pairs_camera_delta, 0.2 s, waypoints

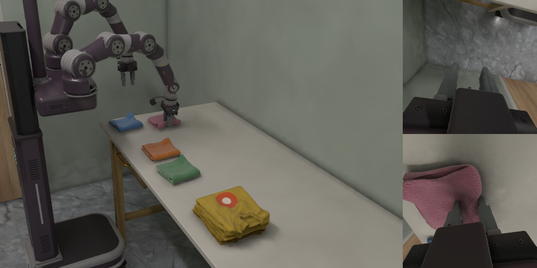R -170 -58 2131, -14 79 60, 48 58 -66, 31. L -400 -278 2305, -3 91 42, -87 18 -46, 40. Base. Camera 1648, 3 -91 -42

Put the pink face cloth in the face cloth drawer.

R: position x=-3 y=+1 z=+5 rotation rx=+2.0 ry=-0.4 rz=+1.0 grip=-12 | L: position x=+0 y=+0 z=+1 | base forward=+0 left=+0 turn_left=+0.0
